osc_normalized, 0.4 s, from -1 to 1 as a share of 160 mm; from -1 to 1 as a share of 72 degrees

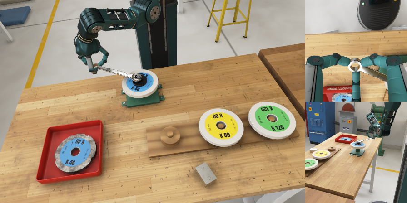R 231 -336 106, 1 2 -100, 61 79 2, 26, tips 0 -23 136, 17 10 136, -18 10 136. Base. Camera 966 -199 697, -63 7 -77, 22 97 -9

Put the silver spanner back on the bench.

[-0.023, 0.015, -0.003, 0.000, 0.000, -0.015, 0.85, 0.000, 0.000, 0.003, 0.003, 0.000, 0.006, 0.000, 0.000, 0.006, 0.000, 0.000, 0.000]
